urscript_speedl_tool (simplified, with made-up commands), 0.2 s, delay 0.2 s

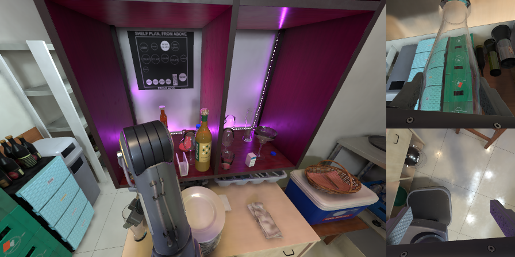R 451 335 -124, 15 99 9, 54 -1 -84, 110. L -276 646 336, -59 80 11, -18 0 -98, 73. Base. Head 58 30. Camera 840, 0 50 87, 100 0 0

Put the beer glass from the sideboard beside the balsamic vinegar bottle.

right: speedl(in_tool([0.000, 0.000, 0.000, 0.00, 0.00, 0.00]), a=5)
right: rq_move(0)
left: speedl(in_tool([-0.070, -0.004, -0.116, 0.03, 0.02, 0.07]), a=5)
left: rq_move(108)
set_base([0.000, 0.000, 0.00])
set_head([0.00, 0.00])
